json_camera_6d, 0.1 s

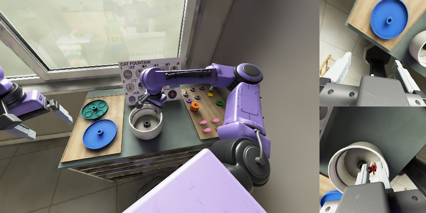R -12 19 565, 7 58 81, 81 45 -39, 20. L -357 66 349, 0 64 77, 84 -41 35, 94. Base. Head -32 50. Camera 607, 0 -64 -77
{"right": {"position": [-0.012, 0.019, 0.565], "rotation": [0.587, -0.681, 0.438, 0.807, 0.447, -0.387], "gripper": 0.020}, "left": {"position": [-0.357, 0.066, 0.349], "rotation": [-0.538, -0.647, 0.541, 0.843, -0.411, 0.346], "gripper": 0.094}, "base": [0.000, 0.000, 0.000], "head": [-0.567, 0.874]}

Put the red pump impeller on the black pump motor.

{"right": {"position": [-0.071, 0.049, 0.599], "rotation": [0.448, -0.748, 0.490, 0.893, 0.347, -0.287], "gripper": 0.000}, "left": {"position": [-0.357, 0.066, 0.349], "rotation": [-0.538, -0.646, 0.541, 0.843, -0.412, 0.346], "gripper": 0.094}, "base": [0.000, 0.000, 0.000], "head": [-0.566, 0.874]}
